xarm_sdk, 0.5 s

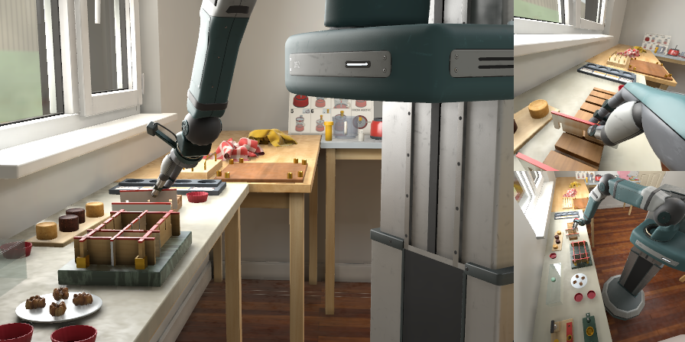R 111 -714 76, 44 -35 -83, -55 -83 7, 0, tips 15 38 124, 21 52 125, 4 53 125. Base. Camera 595 721 356, -45 -88 -16, -89 46 -1
arm.set_servo_cartesian([111.1, -713.7, 76.0, 175.3, -33.9, -30.7])
arm.set_gripper_position(0)
arm.move_thumb(14.9, 38.3, 123.8)
arm.move_index(20.8, 52.0, 125.4)
arm.move_middle(4.1, 52.9, 124.8)
base.move(0.0, 0.0, 0.0)

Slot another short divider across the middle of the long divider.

arm.set_servo_cartesian([108.2, -652.0, 149.6, 175.2, -33.9, -30.7])
arm.move_thumb(16.3, 52.5, 118.7)
arm.move_index(20.0, 42.2, 121.6)
arm.move_middle(3.9, 49.7, 123.3)
